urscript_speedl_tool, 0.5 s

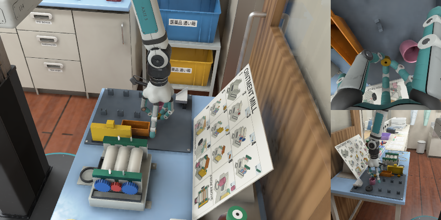R -1 739 812, 0 100 0, 99 0 17, 20, tips 0 -18 146, 111 -36 131, 11 15 146, -10 14 146, -111 -36 130. Base. Camera 776, 2 66 75, 100 -4 0

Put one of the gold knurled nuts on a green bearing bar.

speedl(in_tool([-0.148, -0.133, -0.174, -0.01, 0.00, -0.95]), a=5)
rq_move(247)
set_thumb([0.000, 0.003, 0.000])
set_index([-0.015, 0.005, 0.011])
set_middle([0.000, -0.002, -0.001])
set_ring([0.000, -0.001, 0.000])
set_little([0.015, 0.006, 0.011])
set_base([0.000, 0.000, 0.000])
